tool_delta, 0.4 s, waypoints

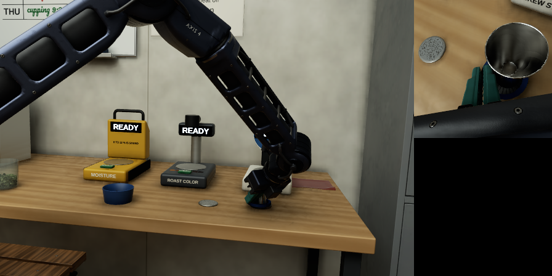R 134 304 999, -36 71 61, 86 0 51, 4. Camera 1231, 0 13 99, 100 -3 0

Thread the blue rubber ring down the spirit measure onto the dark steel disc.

R500500499500500500515
